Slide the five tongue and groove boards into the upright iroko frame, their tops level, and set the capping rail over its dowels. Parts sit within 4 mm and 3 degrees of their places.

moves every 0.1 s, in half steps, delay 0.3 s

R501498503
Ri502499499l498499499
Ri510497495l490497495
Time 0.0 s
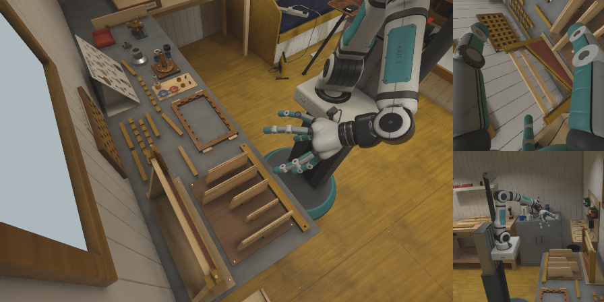C557 R538637344423560523504541409158t500410647i585472647m553573647r447573647l415472647e602559422

Ri519494489l481494489
Ri518494489l482494489
Ri516495489l484495489
Ri512496491l488496491
hold
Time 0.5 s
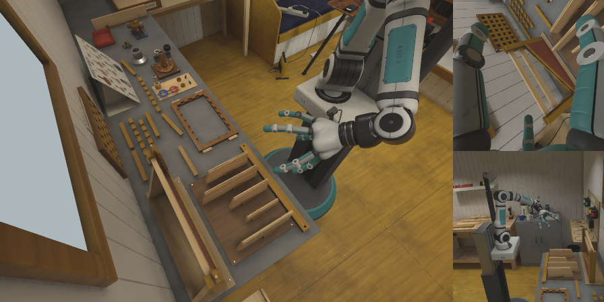C557 R538637344423560523505541409158t500410647i601467638m553573647r447573647l399467638e602559422

hold
hold
B502497500
B507488499
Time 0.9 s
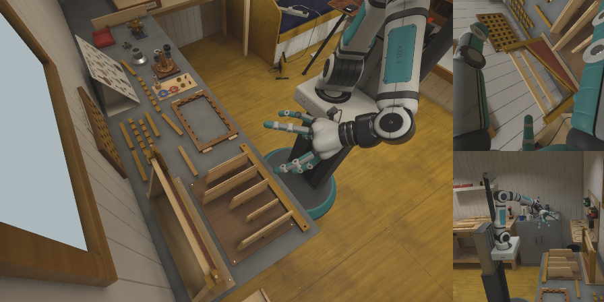C557 R538637344423560523505541409158t500410647i613463629m553573647r447573647l387463629e602559422

B513475497
B519463496
B524454495
B527448494
R498500499 B528445494
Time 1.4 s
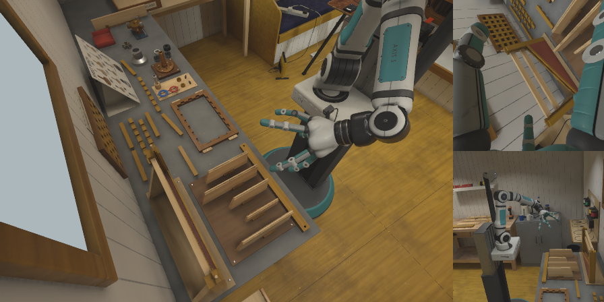C557 R534637346423559523504541409158t500410647i613463629m553573647r447573647l387463629e597559425

B528446494
B526450495
B523456495
B519465496
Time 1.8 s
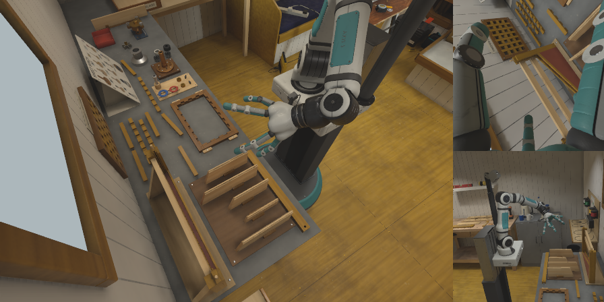C557 R510637360424560524503541409158t500410647i613463629m553573647r447573647l387463629e576559437

B513476497
B506488499
hold
hold
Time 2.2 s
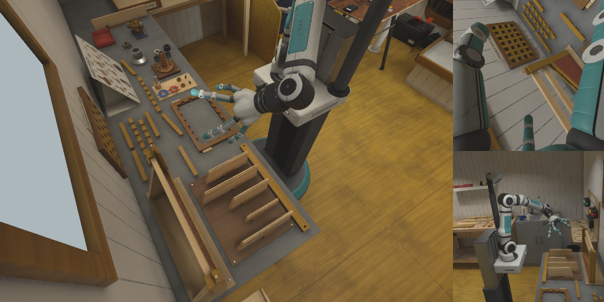C557 R489637373424560525501541409158t500410647i613463629m553573647r447573647l387463629e557559448

hold
hold
hold
hold
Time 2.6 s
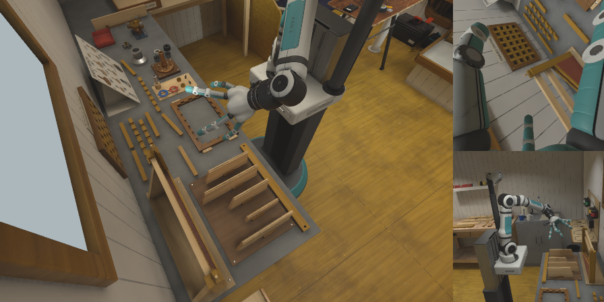C557 R488637374424560526501541409158t500410647i613463629m553573647r447573647l387463629e554559450

hold
hold
hold
R500492504e500494500
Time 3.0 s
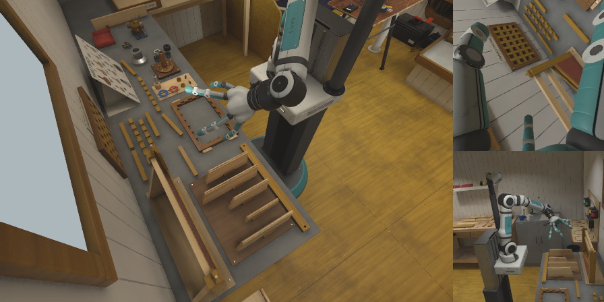C557 R487637374424560526501541409158t500410647i613463629m553573647r447573647l387463629e554559450

R500482504e500482500
R498470504e499472497
R499462502e499464497
R501454503e500460500
R501448503e501458503
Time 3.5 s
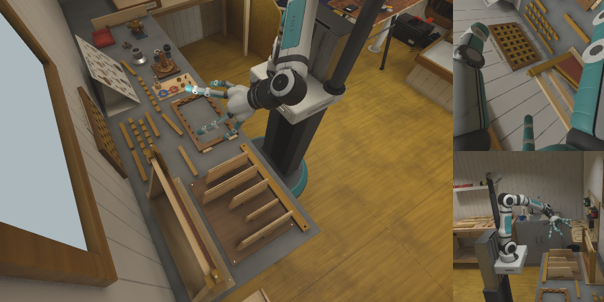C557 R487634374424560526501541409158t500410647i613463629m553573647r447573647l387463629e554556450

R501448503e501458503
R500454504e500458500
R500458504e499458497
R498458504e499458497
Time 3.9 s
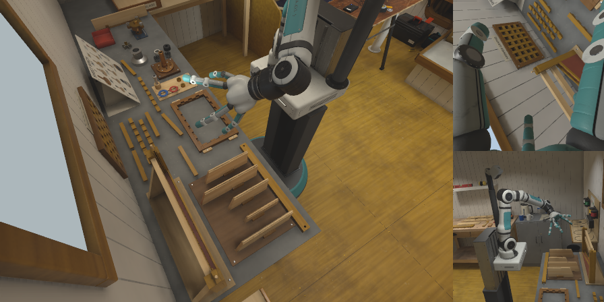C557 R487626374424560526501541409158t500410647i613463629m553573647r447573647l387463629e554549450

R499456502e499458497
R501458503e499458497
R501458503e501458498
R500456504e500458500
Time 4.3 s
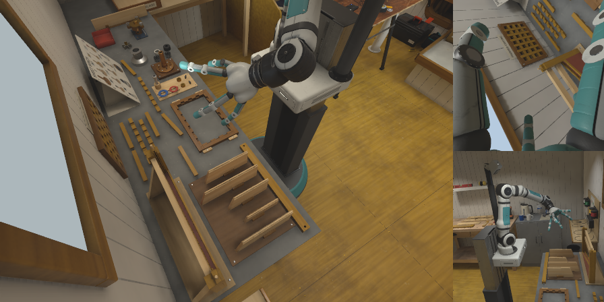C557 R487616374424560526501541409158t500410647i613463629m553573647r447573647l387463629e554540451

R500456504e501458498
R500458504e499458497
R499458502e499458497
R499456502e499458497
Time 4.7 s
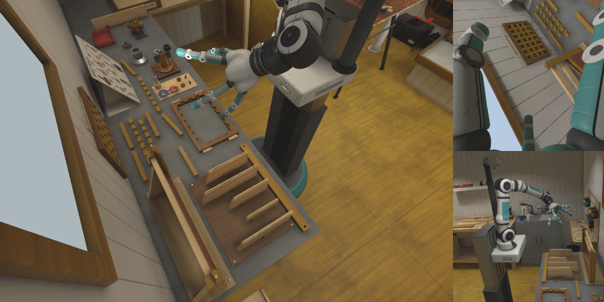C557 R487606374424560526501541409158t500410647i613463629m553573647r447573647l387463629e554529451

R501454503e501458498
R500458504e501458498
R500458504e501458498
R500458504e499458497
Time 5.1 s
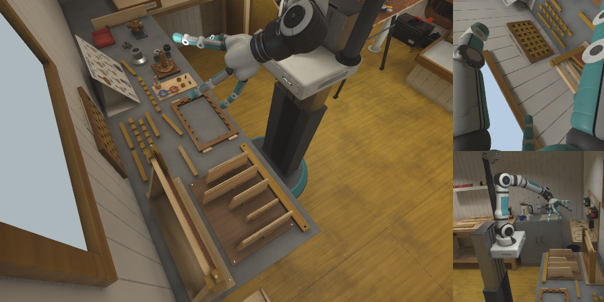C557 R487597374424560526501541409158t500410647i613463629m553573647r447573647l387463629e554520451

R501456503e499458497
R501460503e499458497
R499468502e499460493
R498480504e498472495
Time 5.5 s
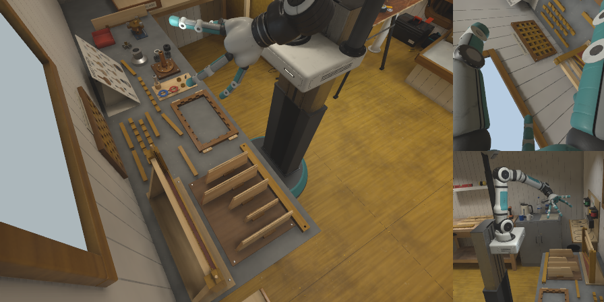C557 R487588374424560526501541409158t500410647i613463629m553573647r447573647l387463629e554510451

R500490504e499488497
hold
hold
hold
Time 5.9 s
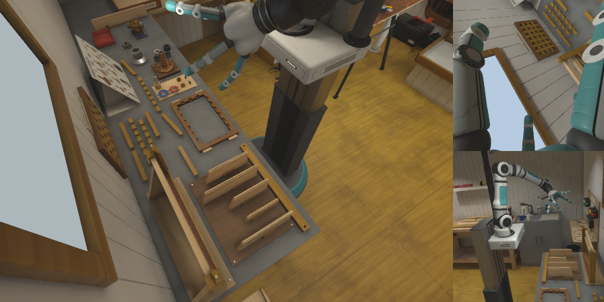C557 R487583374424560526501541409158t500410647i613463629m553573647r447573647l387463629e554505450

E501500
E516504
E542511
E565518
E571519
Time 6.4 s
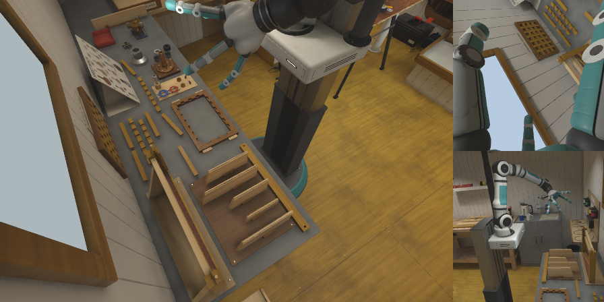C557 R487582374424560526501541409158t500410647i613463629m553573647r447573647l387463629e554504450

E554515
hold
hold
hold
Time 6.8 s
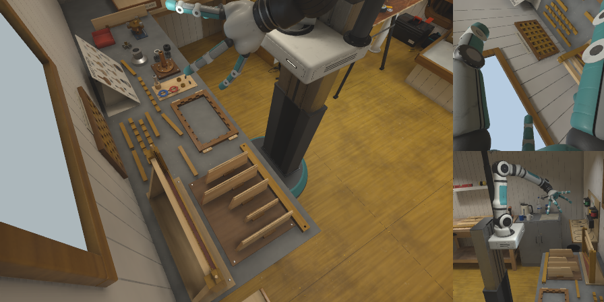C557 R487582374424560526501541409158t500410647i613463629m553573647r447573647l387463629e554504450

hold
R500498503
hold
R500500503t500501500m499499500r501499500
R503516503499500499500t500505500m497496500r503496500
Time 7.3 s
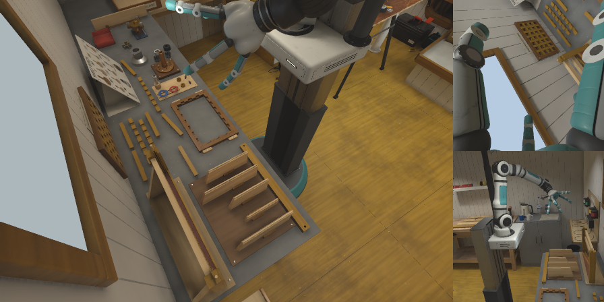C557 R487582374424560526501541409158t500410647i613463629m553573647r447573647l387463629e554504450

R508538500499498496500t500508500m496494500r504494500
R516566499497494491500t500510500m495492500r505492500
R521590499495492489500t500510500m494492500r506492500
R528600501492492486500t500508500m494491500r506491500
R532600502490492484500t500506500m494492500r506492500
